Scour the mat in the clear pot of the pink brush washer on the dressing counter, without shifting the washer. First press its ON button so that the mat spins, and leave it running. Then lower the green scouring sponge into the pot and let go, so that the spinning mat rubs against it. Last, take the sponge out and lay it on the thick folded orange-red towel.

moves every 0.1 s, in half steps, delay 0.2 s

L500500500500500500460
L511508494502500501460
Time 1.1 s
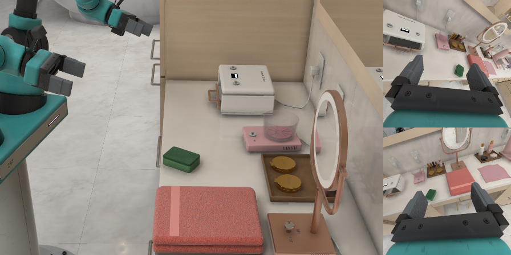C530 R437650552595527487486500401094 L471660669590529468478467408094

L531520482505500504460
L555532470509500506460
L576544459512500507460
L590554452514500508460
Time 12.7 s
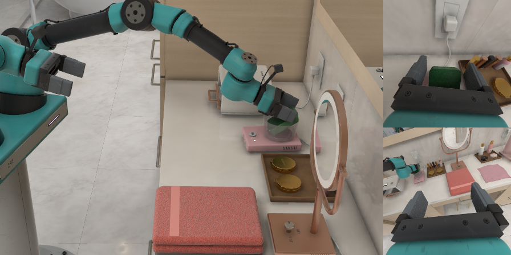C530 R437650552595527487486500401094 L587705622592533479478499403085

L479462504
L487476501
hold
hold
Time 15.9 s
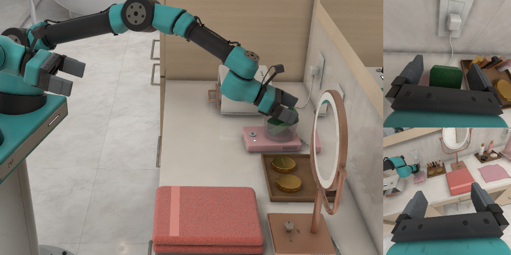C530 R437650552595527487486500401094 L587706623592536484483500401094

L500500500500500500460
L500500500500500500467
hold
hold
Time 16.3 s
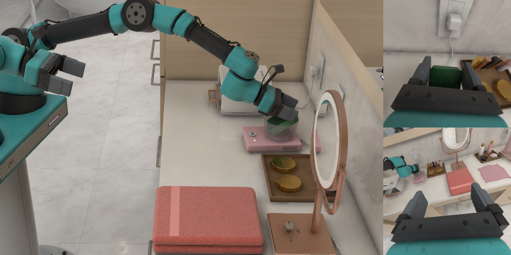C530 R437650552595527487486500401094 L587706623592536484483500401061

hold
hold
hold
hold
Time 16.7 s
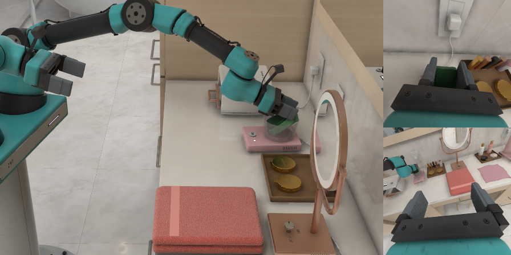C530 R437650552595527487486500401094 L587706623592536484483500401042

hold
hold
L500476500500500500497
L501450498
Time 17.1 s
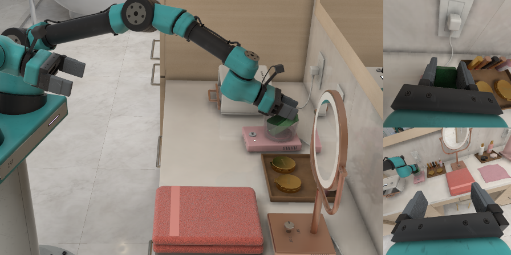C530 R437650552595527487486500401094 L587706623592536484483500401042

L500432496
L494430487501500503500
L472442457501504507497
L449468424500508511500
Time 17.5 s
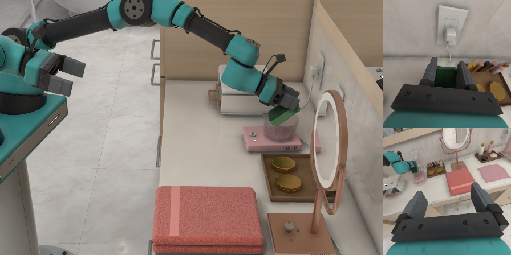C530 R437650552595527487486500401094 L587695622592536484483500401040

L435490405502510512500
L430502399504512512500
L426512393503512514500
L424518392503512514500
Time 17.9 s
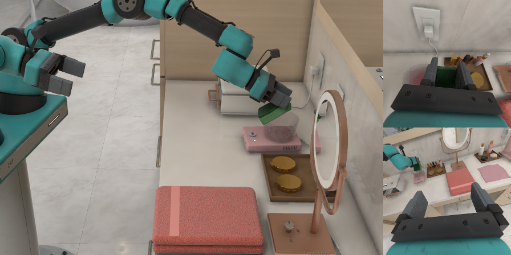C530 R437650552595527487486500401094 L575689605588543480477500403039

L423522392505512515500
L424524392505512515500
L423524390505512515500
L424522392505512515500
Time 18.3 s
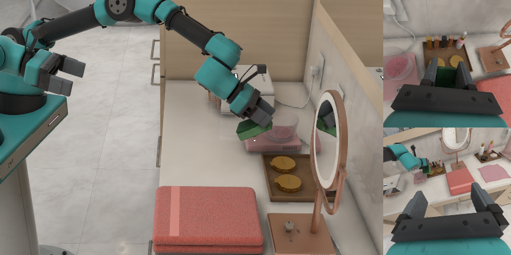C530 R437650552595527487486500401094 L559693582581553474469500405039

L423522392505512515500
L424522392506512513500
L425524391506512513500
L427524396506512513500
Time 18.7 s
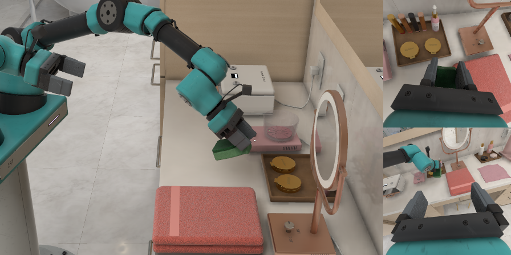C530 R437650552595527487486500401094 L541698558572563469460500408039

L435532405506510513500
L449540424504508510500
L471552448502506505500
L493554469501504503500
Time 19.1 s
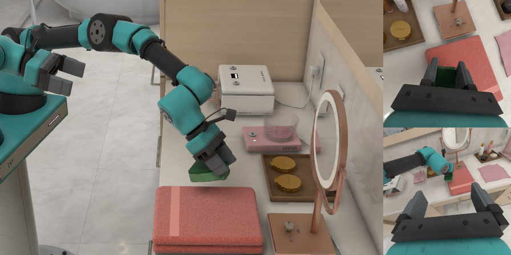C530 R437650552595527487486500401094 L526704537563571467453500412039

L507550481
L513536488
L511520494
hold
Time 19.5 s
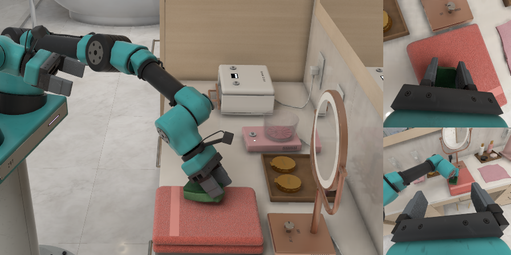C530 R437650552595527487486500401094 L525715530560572466451500413039

L502502501
hold
hold
L500500500500500500540
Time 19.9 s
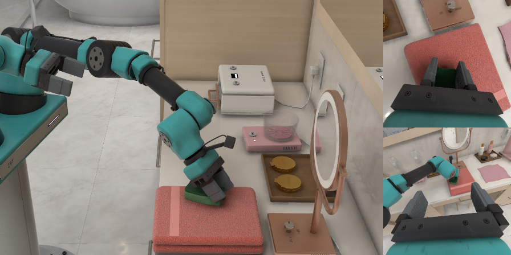C530 R437650552595527487486500401094 L526716529560572466451500413039

L500500500500500500540
L500500500498500499540
hold
hold
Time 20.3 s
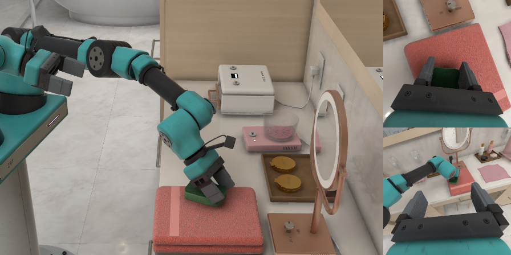C530 R437650552595527487486500401094 L526716529560572466451500413056

hold
hold
hold
L500498500500500500514
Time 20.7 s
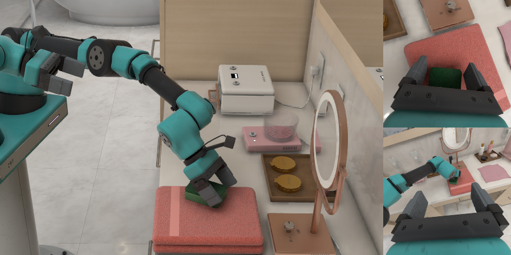C530 R437650552595527487486500401094 L526716529561572466451500413080

L494486504
L484468509
L473450515
L464438520
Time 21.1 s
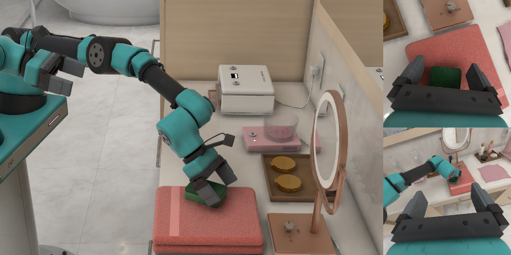C530 R437650552595527487486500401094 L525715530561572466451500413092

L457432522
L454434523502500501500
L463444522
L474464516
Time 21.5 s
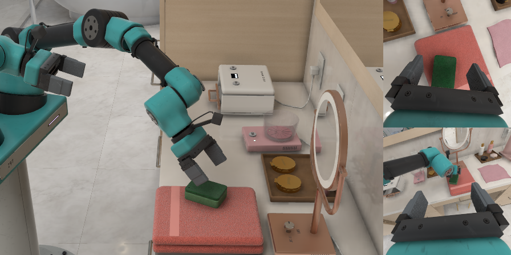C530 R437650552595527487486500401094 L517701534561572465451500413094

L486482507
L495494502
hold
hold
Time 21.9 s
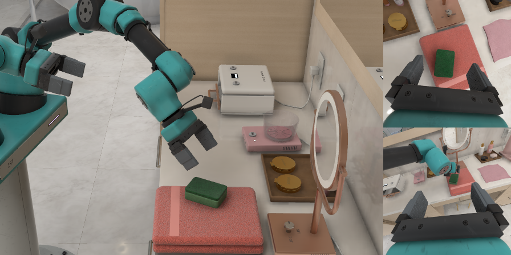C530 R437650552595527487486500401094 L512694537561572466451500413094

hold
hold
hold
hold
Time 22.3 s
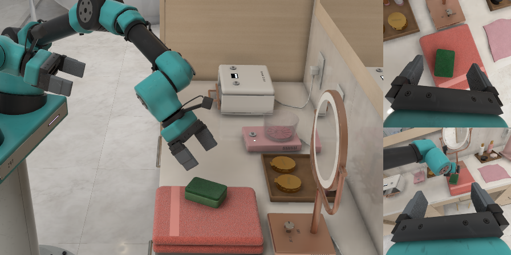C530 R437650552595527487486500401094 L512694537561572466451500413094

hold
hold
hold
hold
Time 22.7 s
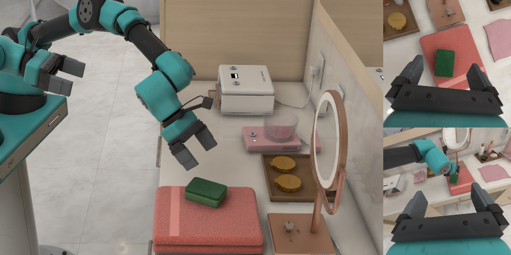C530 R437650552595527487486500401094 L512694537561572466451500413094

hold
hold
hold
hold
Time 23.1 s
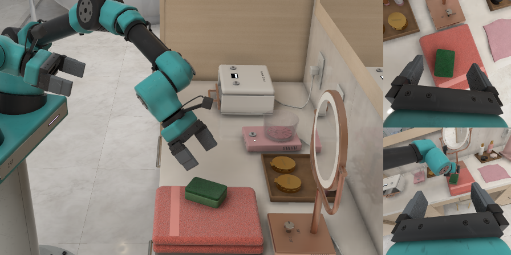C530 R437650552595527487486500401094 L512694537561572466451500413094

hold
hold
hold
hold
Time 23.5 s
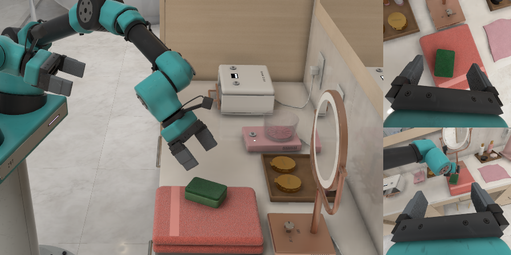C530 R437650552595527487486500401094 L512694537561572466451500413094

done
